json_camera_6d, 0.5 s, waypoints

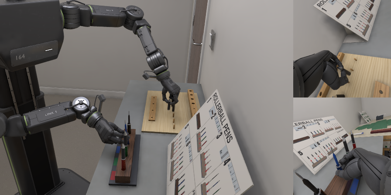R -77 146 890, 82 41 40, 19 46 -87, 8, tips 13 27 105, 20 47 106, 5 49 105, -8 34 48, -18 34 44. L 103 30 1071, -2 89 46, -77 -31 55, 2, tips 15 -28 90, 16 -48 91, 6 -38 52, -8 -36 48, -18 -35 43. Base. Camera 616, 2 -89 -46
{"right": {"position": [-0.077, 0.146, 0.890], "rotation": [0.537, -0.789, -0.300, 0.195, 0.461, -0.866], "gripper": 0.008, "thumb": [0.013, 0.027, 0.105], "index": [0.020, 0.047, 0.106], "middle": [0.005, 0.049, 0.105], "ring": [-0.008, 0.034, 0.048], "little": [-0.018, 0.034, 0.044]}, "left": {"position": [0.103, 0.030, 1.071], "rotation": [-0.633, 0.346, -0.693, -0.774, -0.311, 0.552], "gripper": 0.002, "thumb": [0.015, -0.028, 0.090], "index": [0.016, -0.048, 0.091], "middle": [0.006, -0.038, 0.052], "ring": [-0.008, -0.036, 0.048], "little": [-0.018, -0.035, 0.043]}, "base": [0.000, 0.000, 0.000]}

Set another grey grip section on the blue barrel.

{"right": {"position": [-0.077, 0.146, 0.891], "rotation": [0.537, -0.788, -0.300, 0.195, 0.462, -0.865], "gripper": 0.000, "thumb": [0.013, 0.038, 0.102], "index": [0.018, 0.040, 0.103], "middle": [0.005, 0.044, 0.103], "ring": [-0.009, 0.035, 0.047], "little": [-0.018, 0.035, 0.043]}, "left": {"position": [-0.015, 0.023, 0.904], "rotation": [-0.350, 0.424, -0.835, -0.937, -0.181, 0.300], "gripper": 0.000, "thumb": [0.015, -0.031, 0.088], "index": [0.016, -0.043, 0.089], "middle": [0.006, -0.038, 0.052], "ring": [-0.008, -0.035, 0.048], "little": [-0.018, -0.035, 0.043]}, "base": [0.000, 0.000, 0.000]}
